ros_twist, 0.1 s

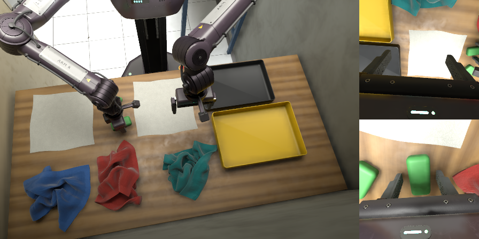R 482 -186 22, 0 0 -100, 97 25 0, 66. L 538 92 234, 0 0 -100, 0 -100 0, 110. Base. Camera 838 -23 1012, -32 8 -94, 15 99 3

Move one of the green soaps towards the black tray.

right_twist: {linear: {x: 0.000, y: -0.001, z: -0.020}, angular: {x: 0.00, y: 0.00, z: 0.00}}
right_gripper: {position: 0.066}
left_twist: {linear: {x: 0.000, y: 0.000, z: 0.000}, angular: {x: 0.00, y: 0.00, z: 0.00}}
left_gripper: {position: 0.110}
cmd_vel: {linear: {x: 0.000, y: 0.000}, angular: {z: 0.00}}
